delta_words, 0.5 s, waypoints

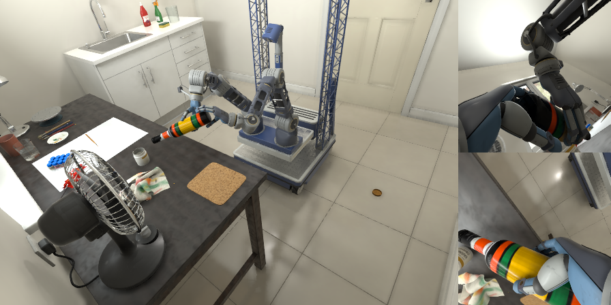R -286 607 967, -53 32 -79, 28 94 19, 57, tips 13 6 105, 18 75 105, 3 76 105, -11 75 102. L -204 584 968, -96 26 1, 26 96 0, 81, tips 12 9 104, 17 -90 104, 3 -88 106, -10 -88 102. Camera 1457, -9 64 77, 99 14 0

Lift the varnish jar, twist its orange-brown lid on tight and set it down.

R up 1 tipaway 0 close 15t503544487i499473496m501484498r500493500 L right 9 up 3 away 1t500501500i500502500m500500500r500500500
